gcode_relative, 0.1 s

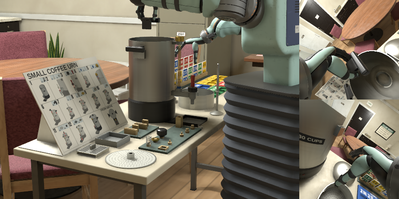R 529 -62 230, 13 33 -93, 90 35 25, 81, tips 13 -10 103, 18 89 104, 3 90 105. L 540 148 413, -1 1 -100, -94 -34 0, 35, tips 13 -14 104, 20 -61 105, 6 -62 105. Base. Camera -904 1415 548, 73 -64 -24, -66 -75 0

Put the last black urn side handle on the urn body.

T2 G91 G1 X6.2 Y-23.6 Z-3.4 A0.0 B0.0 C0.0 S19.8
